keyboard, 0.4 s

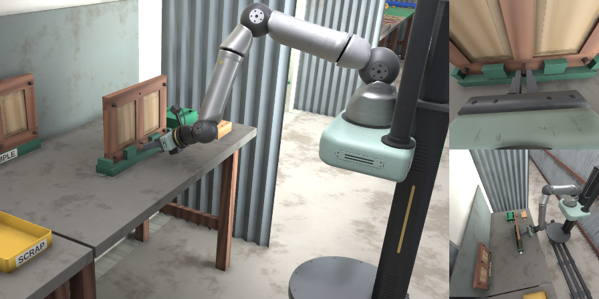R -204 642 1503, -80 43 41, 45 0 89, 10. Base. Camera 690, 2 39 92, 100 -6 0

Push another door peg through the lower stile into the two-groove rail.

> a16 w7 x10
